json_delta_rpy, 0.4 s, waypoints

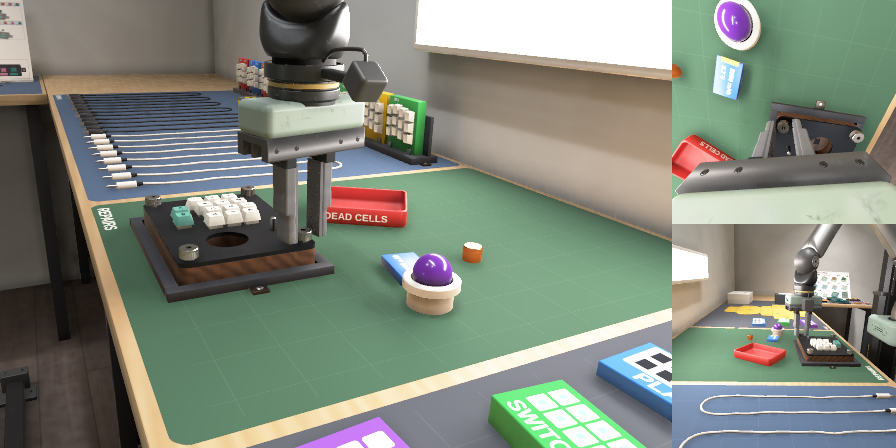R 172 -452 45, 0 0 -100, -26 96 0, 24. Base. Camera -315 -247 235, 84 -42 -34, -43 -90 3

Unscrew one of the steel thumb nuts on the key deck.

{"arm": {"position": {"x": -0.5, "y": 0.5, "z": -0.1}, "rotation": {"roll": 0.0, "pitch": -0.1, "yaw": -54.9}}, "base": {"forward": -0.1, "left": 0.0, "turn_left": 0.0}}
